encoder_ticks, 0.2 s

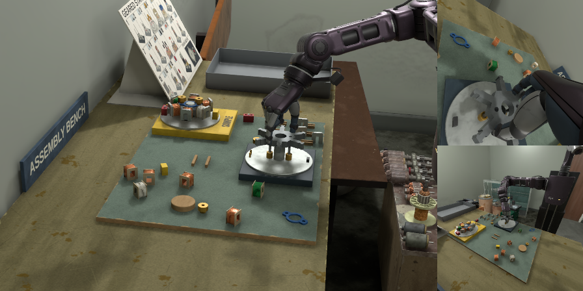R joints 82 84 -96 113 103 -45 -32, 414 -282 88, -1 0 -100, 62 79 0, 36, tips 13 7 105, 12 73 106, 5 38 52, -8 35 47, -18 35 42. Torso joints 677. Base. Camera 245 1136 734, 19 -88 -43, -97 -22 3
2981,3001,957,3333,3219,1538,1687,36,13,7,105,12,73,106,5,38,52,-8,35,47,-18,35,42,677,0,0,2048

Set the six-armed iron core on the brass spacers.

2977,3000,955,3333,3216,1544,1688,21,14,27,102,14,53,104,5,38,52,-8,34,47,-18,35,42,677,0,0,2048
